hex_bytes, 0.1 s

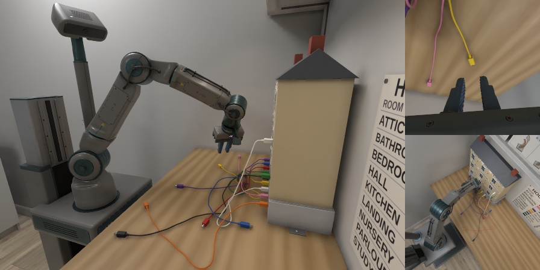R 84 287 804, -14 86 49, -97 0 -26, 23. Base. Camera 1268, 0 26 96, 100 2 0

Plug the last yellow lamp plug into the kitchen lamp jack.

8097E58877B681C778CB0800800800
